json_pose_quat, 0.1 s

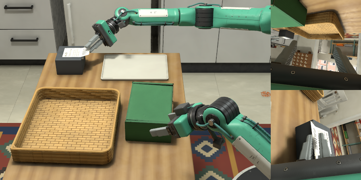R 874 -326 93, 66 67 -35, 46 1 89, 13. L 599 322 202, 65 -51 -57, 62 78 0, 80. Base. Camera 674 1293 999, 0 -82 -57, -100 0 -1
{"right": {"position": [0.874, -0.326, 0.093], "rotation": [0.126, 0.431, 0.698, 0.558], "gripper": 0.013}, "left": {"position": [0.599, 0.322, 0.202], "rotation": [0.440, 0.292, 0.836, -0.151], "gripper": 0.080}, "base": [0.000, 0.000, 0.000]}

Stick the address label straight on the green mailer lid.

{"right": {"position": [0.875, -0.326, 0.093], "rotation": [0.126, 0.432, 0.698, 0.558], "gripper": 0.000}}
